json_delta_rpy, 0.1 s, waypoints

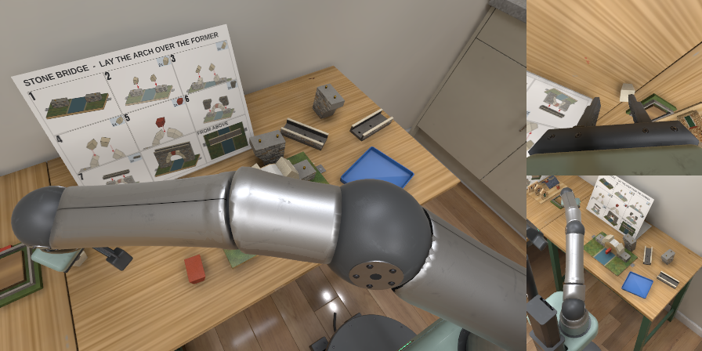R 578 572 74, 37 20 -91, -64 76 -9, 51. Camera 247 386 598, 48 -29 -82, -48 -88 3

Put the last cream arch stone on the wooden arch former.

{"arm": {"position": {"x": 7.3, "y": 39.6, "z": -20.0}, "rotation": {"roll": 7.2, "pitch": -1.3, "yaw": -6.2}}}
